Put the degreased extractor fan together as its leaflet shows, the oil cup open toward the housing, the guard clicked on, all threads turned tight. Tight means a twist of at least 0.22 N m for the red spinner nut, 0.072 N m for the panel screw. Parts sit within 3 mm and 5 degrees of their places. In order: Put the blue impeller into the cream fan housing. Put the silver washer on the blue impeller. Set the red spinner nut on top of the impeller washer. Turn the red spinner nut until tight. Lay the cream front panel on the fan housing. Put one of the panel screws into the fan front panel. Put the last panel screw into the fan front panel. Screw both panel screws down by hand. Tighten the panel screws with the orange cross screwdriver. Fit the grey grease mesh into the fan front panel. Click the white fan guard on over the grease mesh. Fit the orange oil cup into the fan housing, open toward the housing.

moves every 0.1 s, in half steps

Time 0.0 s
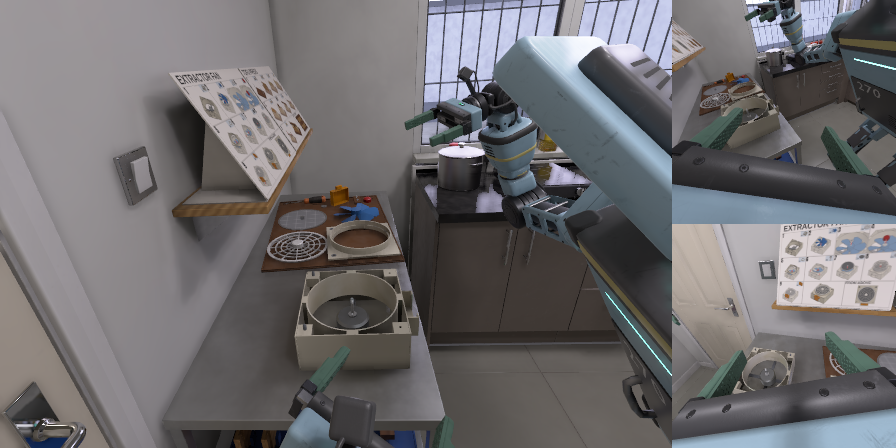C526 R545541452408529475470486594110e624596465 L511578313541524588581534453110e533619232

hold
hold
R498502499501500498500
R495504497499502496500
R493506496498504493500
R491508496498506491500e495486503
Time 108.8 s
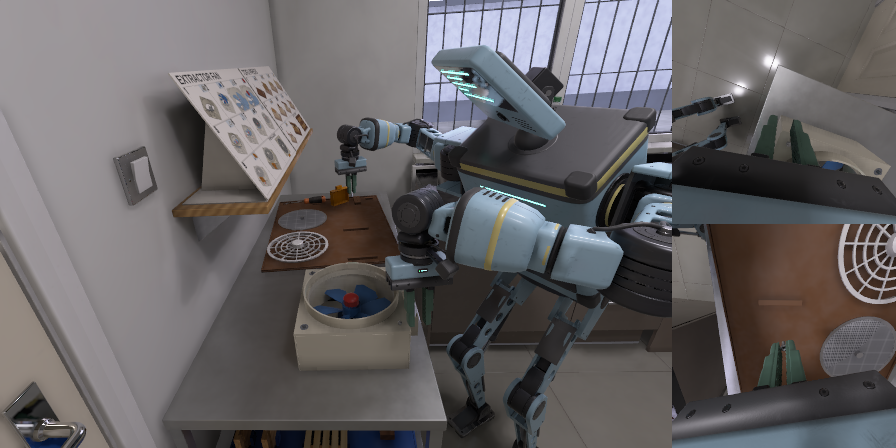C526 R508615556501600501406501466007e577569592 L532615378502599485401500483020e597565343

R501488393500452500500e441512489 L470522558527426507500
R503490393498452499500 L469518554522432510500
R503494393498450499500 L481510534513458507500
R505498394500450500500 L493502513505484503500
R507500392500452500500
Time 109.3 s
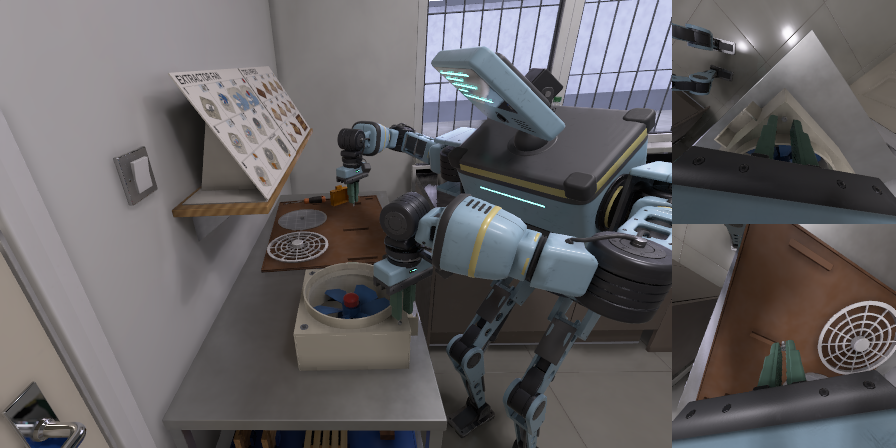C526 R509613527500600501431501427007e559571587 L527618387500600500416500445020e593570346

R509502393498452499500
R511502393499452498500
R513502396501452498500
R515504394500452500500
R517504395498450499500
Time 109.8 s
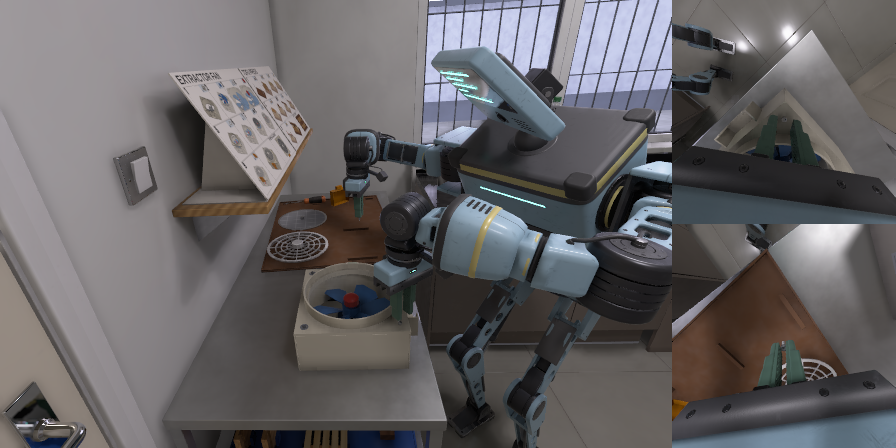C526 R513614498501600501470501404007e535575573 L527618387500600500416500446020e593570346

R519504395498450499500e421510415
R520506393500452500500e426504412
R522506394500452500500e432508406
R523506396498452499500
R525508397498452499500
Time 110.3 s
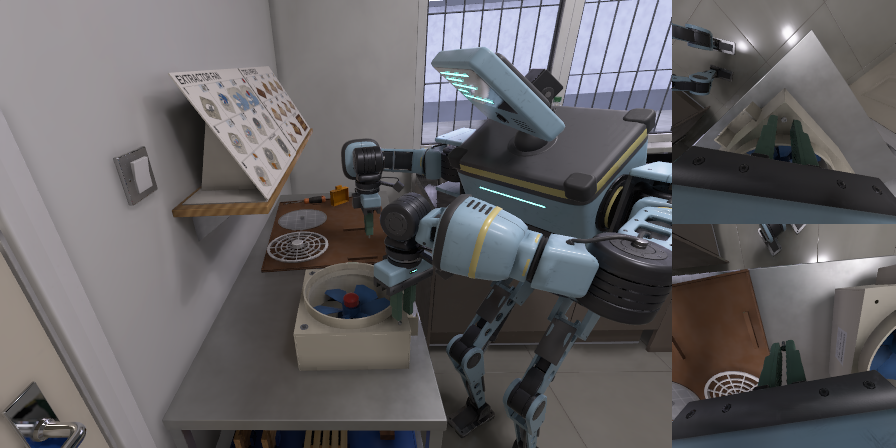C526 R518615473501600501512501401007e515578547 L527618387500600500416500446020e593570346

R527506397500452500500
R529508396500450500500e466488394
R527508396498450499500e475480396
R527506397498452501500
R527506406498456499500
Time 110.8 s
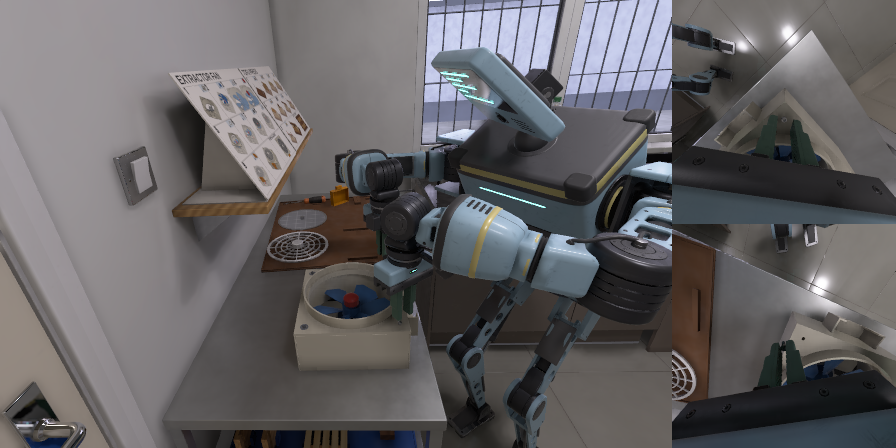C526 R527617442501600501559500419007e506577518 L527618387500600500416500446020e593570346

R516504440500472500500
hold
hold
hold
hold
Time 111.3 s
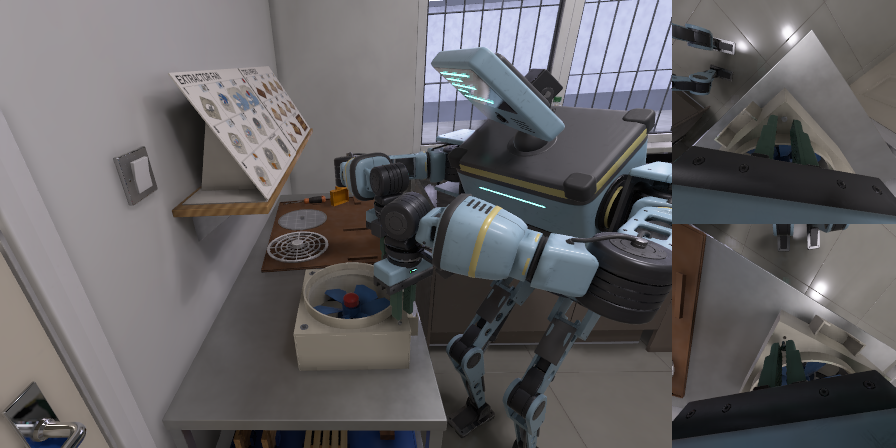C526 R528618437501600501565500424007e506578510 L527618387500600500416500446020e593570346

hold
L501502498
hold
hold
hold
R502506499498500499500 L497514503
